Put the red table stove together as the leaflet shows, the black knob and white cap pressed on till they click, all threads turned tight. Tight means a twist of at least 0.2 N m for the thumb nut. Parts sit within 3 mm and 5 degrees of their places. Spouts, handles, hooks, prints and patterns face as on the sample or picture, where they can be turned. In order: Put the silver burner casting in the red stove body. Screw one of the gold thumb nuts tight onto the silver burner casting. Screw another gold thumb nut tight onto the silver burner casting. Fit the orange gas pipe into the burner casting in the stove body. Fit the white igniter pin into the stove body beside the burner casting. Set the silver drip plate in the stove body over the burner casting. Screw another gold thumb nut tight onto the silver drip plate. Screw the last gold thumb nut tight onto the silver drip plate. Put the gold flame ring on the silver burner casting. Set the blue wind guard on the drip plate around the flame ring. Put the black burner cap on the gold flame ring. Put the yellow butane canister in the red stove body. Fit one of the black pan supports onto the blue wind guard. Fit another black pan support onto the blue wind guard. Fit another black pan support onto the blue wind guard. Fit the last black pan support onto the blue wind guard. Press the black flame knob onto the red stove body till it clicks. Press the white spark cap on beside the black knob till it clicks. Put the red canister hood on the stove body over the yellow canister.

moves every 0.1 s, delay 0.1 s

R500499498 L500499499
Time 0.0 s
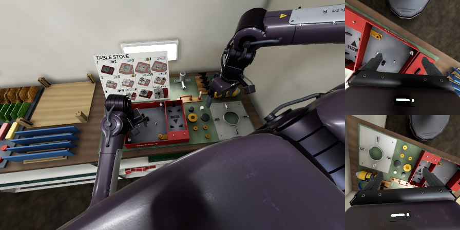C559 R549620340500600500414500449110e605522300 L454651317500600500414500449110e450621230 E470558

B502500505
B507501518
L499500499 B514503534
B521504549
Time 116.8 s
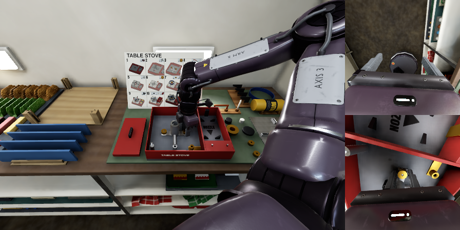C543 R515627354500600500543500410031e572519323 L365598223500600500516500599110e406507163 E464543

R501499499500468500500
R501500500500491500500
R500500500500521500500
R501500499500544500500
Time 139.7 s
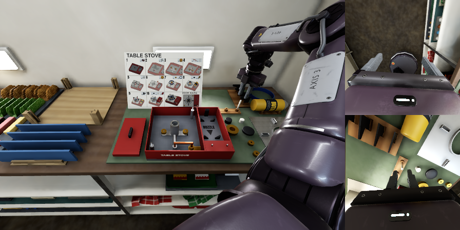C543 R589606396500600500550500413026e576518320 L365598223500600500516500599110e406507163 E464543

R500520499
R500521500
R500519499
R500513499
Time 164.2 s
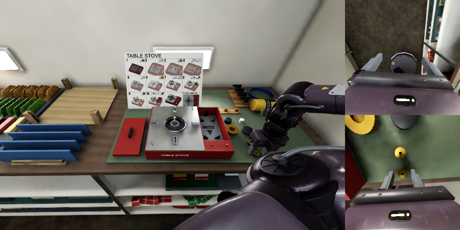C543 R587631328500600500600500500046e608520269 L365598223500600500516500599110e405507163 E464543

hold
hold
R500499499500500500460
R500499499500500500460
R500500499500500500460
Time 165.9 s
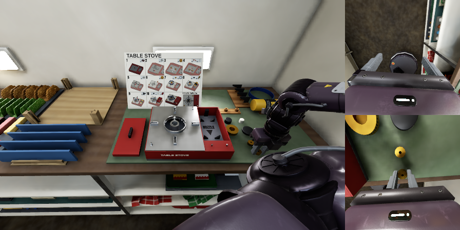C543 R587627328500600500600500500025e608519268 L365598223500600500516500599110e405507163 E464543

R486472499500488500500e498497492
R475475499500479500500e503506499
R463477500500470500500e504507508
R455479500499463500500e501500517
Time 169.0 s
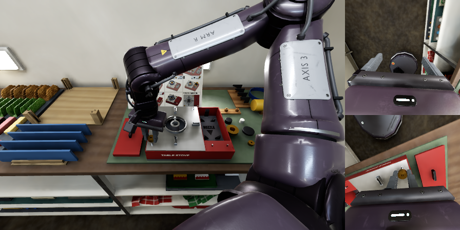C543 R480607328499600500404500527025e552511324 L365598223500600500516500599110e406507163 E464543

hold
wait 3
R501502499500499500500
R501505499
R501506499
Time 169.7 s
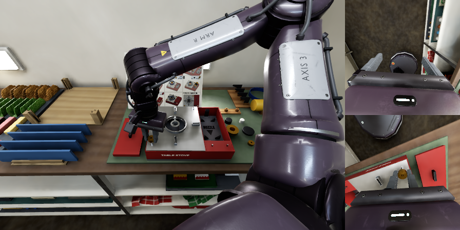C543 R480608328500600500403500526025e551511325 L365598223500600500516500599110e406507163 E464543

R501505499
R501505499
R502505500
R502505500
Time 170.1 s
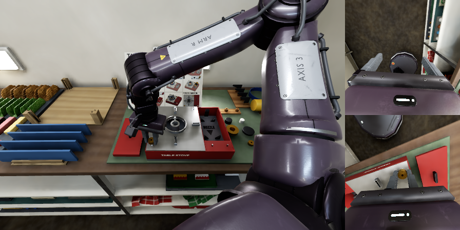C543 R480610328500600500403500526025e550512325 L365598223500600500516500599110e406507163 E464543

R501505500
R501505500
R501504500501500500500
R501504499
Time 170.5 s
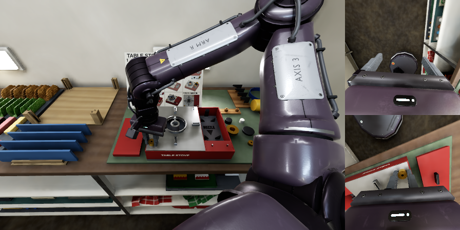C543 R480612328500600500403500526025e550513326 L365598223500600500516500599110e406507163 E464543

R502504499
R502504500
R501500500
hold
hold
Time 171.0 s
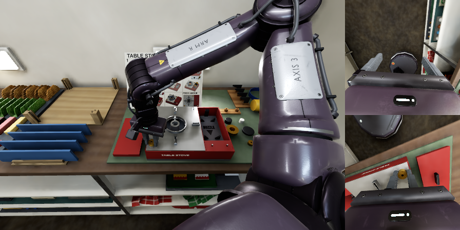C543 R480613328500600500403500526025e549513326 L365598223500600500516500599110e406507163 E464543

hold
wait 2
R502500500500522500500e503513509
R502500500500544500500
R502500500500552500500
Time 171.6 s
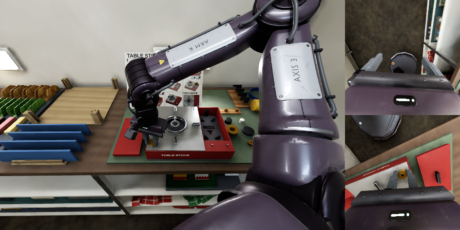C543 R480613328500600500408500538025e550515328 L365599223500600500516500599110e406507163 E464543

R501500500500553500500
R501500500500553500500
R501500500500552501500e501508504
R501500500500552501500
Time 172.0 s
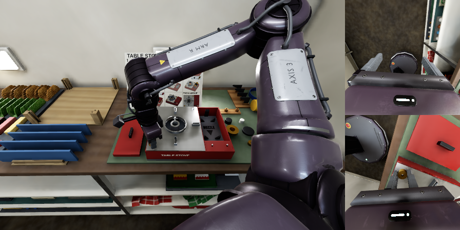C543 R480613328500600500463500593025e550518329 L365599223500600500516500599110e406507163 E464543

R501499500500553500500
R501499500500553500500
R501499500500553501500e500500500
R501499500500553501500
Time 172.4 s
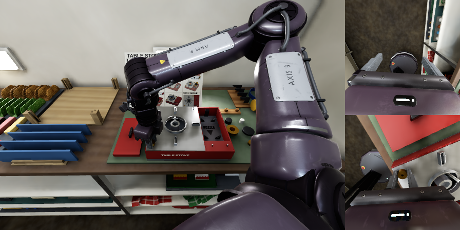C543 R480613328500600500541500591025e551520330 L365598223500600500516500599110e406507163 E464543

R501499500500552501500
R501499500500552501500
R502499500500553500500e498496498
R502499500500553501500
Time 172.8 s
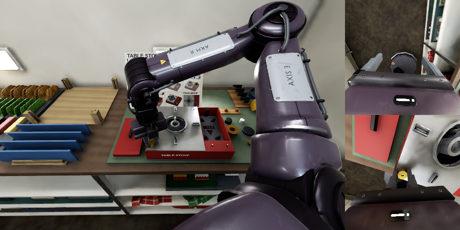C543 R480613328500600500594500534025e551521331 L365599223500600500516500599110e406507163 E464543

R502499500500553501500
R502499500500553500500e498498499
R502499500500552500500
R502499500500552500500
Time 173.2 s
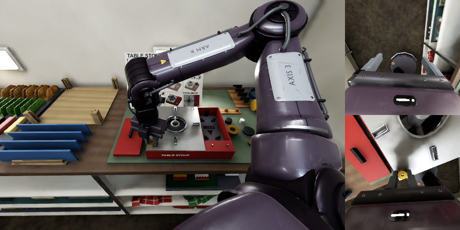C543 R480613328500600500590500455025e551519330 L365598223500600500516500599110e406507163 E464543

R502499500500553500500e499499500
R502499500500553500500
R502499500500552500500
R502499500500552501500
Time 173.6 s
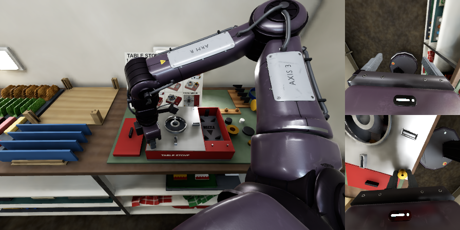C543 R480613328500600500530500405025e551520330 L365598223500600500516500599110e406507163 E464543

R502499500500553500500e499496498
R502499500500553500500
R502499500500549500510
R502499500500529500506
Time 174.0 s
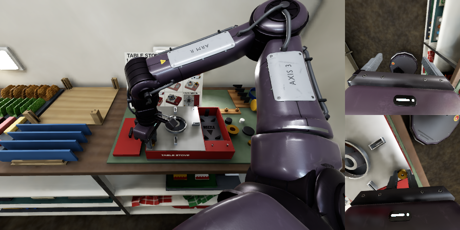C543 R480613328500600500453500412025e551519330 L365598223500600500516500599110e406507163 E464543

hold
hold
hold
hold
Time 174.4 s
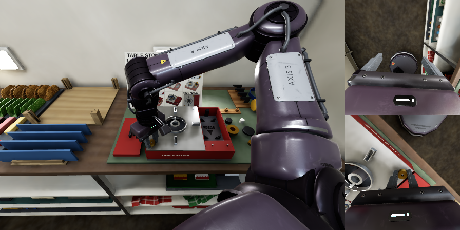C543 R480613328500600500431500427031e551520330 L365598223500600500516500599110e406507163 E464543

hold
hold
hold
R501500499500477500500
R501500499500454500500
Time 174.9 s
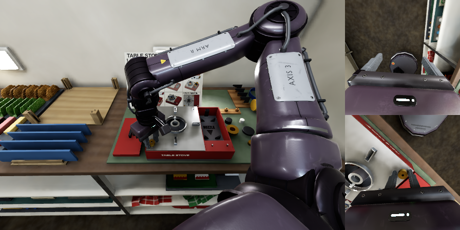C543 R480613328500600500432500427031e551520330 L365598223500600500516500599110e406507163 E464543

R501499500500446500500
R501499500500445500500e498494497
R502499500500445500500
R502500499500446500500
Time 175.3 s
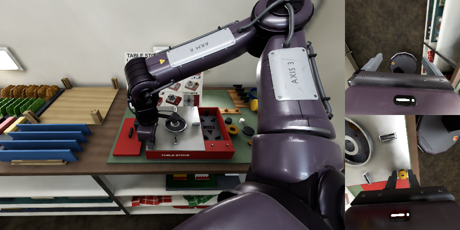C543 R480613328500600500502500400031e550516328 L365598223500600500516500599110e406507163 E464543

R501500499500446500500e497495498
R501500500500445500500e499502502
R501499500500445500500
R501499500500446501500e499498499
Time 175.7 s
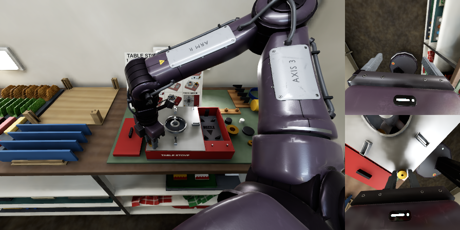C543 R480613328500600500575500434031e550515328 L365598223500600500516500599110e406507163 E464543

R502499500500446501500e502505503
R502500500501445500500
R501500500501445500500e497498499
R501499499500446500500e499503502
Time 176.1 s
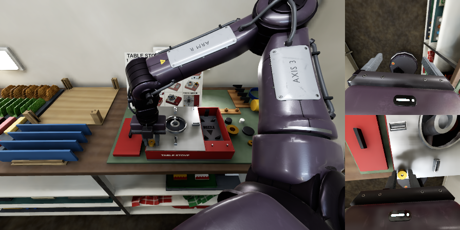C543 R480613328500600500599500511031e550514327 L365598223500600500516500599110e406507163 E464543

R501499499500446500500
R501500500500446500500e498498499
R502500500500445500500e501504503
R501500500500445500500
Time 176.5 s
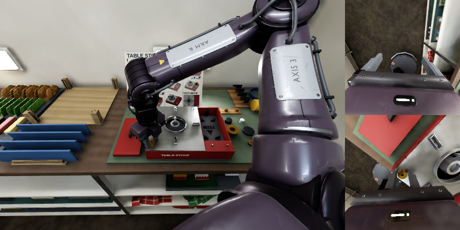C543 R480613328500600500559500581031e549514327 L365598223500600500516500599110e406507163 E464543

R501500500500446500500e498497499
R501499500500446501500e500503502
R501499499500446501500
R502500500500446500500e499501501
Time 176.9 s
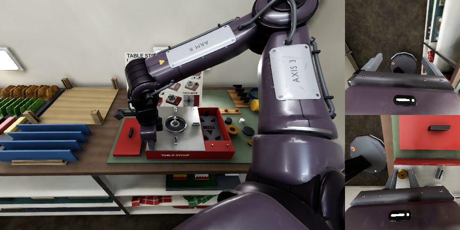C543 R480613328500600500480500598031e550515327 L365599223500600500516500599110e406507163 E464543

R502499500500445500500e499505502
R501499500500445500500
R501500500501446500500e496494496
R501499499501449500489
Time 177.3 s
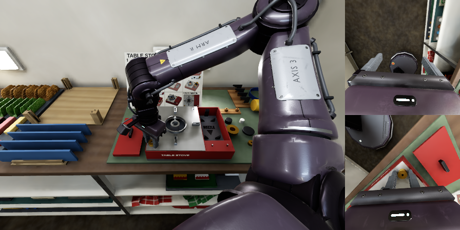C543 R480613328500600500414500551031e550514327 L365598223500600500516500599110e406507163 E464543

R501499499500467500500
R501499500500491500500
R502500500500521500500
R502500500500544500500e502510507
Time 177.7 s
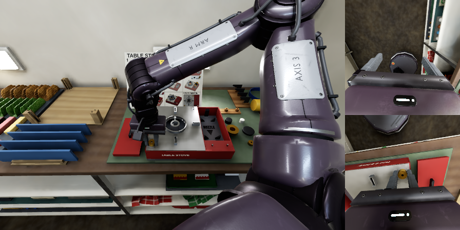C543 R480613328500600500400500505025e549512325 L365598223500600500516500599110e406507163 E464543

R502500500499554500500
R502500500500555501500
R502500500500555500500e501509506
R502500500500555500500
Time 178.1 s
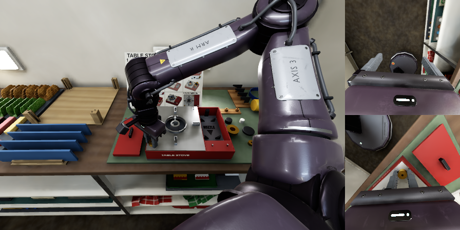C543 R480613328500600500430500571025e550515328 L365598223500600500516500599110e406507163 E464543

R502500500500555500500
R502500500500555500500e500509505
R502500500500555500500
R502500500500555500500e498500500
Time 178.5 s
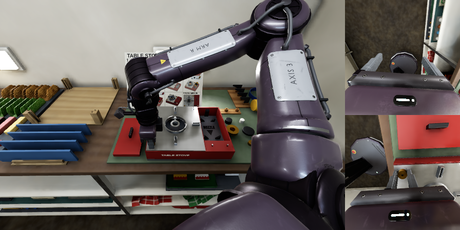C543 R480613328500600500506500600025e551519330 L365598223500600500516500599110e406507163 E464543

R502500500500555500500
R502500500500555500500
R502500500500555500500e498499500
R502500500500555500500
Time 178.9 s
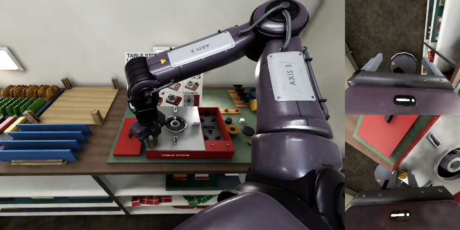C543 R480613328500600500578500562025e551520330 L365598223500600500516500599110e406507163 E464543

R502500500500555500500
R502500500500555500500e499500500
R502500500500555500500
R502500500500555500500
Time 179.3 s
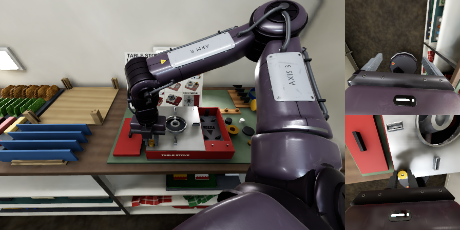C543 R480613328500600500600500494025e551520330 L365598223500600500516500599110e406507163 E464543

R502500500500555500500
R502500500500555500500e498495498
R502500500500555501500
R502500500500555500500
